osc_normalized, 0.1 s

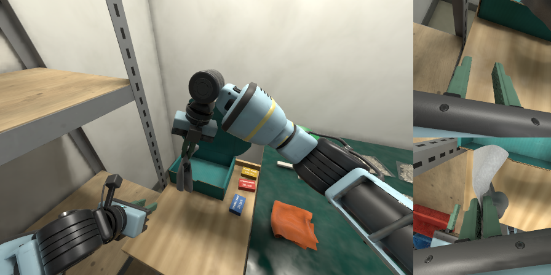R 559 3 220, 0 31 -95, -10 -95 -30, 5. L 480 129 101, 65 -30 -70, -42 -91 0, 30. Base. Head -8 36. Camera 217 -12 525, 80 -11 -59, -14 -99 0

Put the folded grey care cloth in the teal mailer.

[0.025, -0.003, 0.000, 0.000, 0.000, -0.014, 0.92, 0.000, 0.000, 0.000, 0.000, 0.000, 0.000, 0.46, 0.000, 0.000, 0.000, 0.000, 0.000]
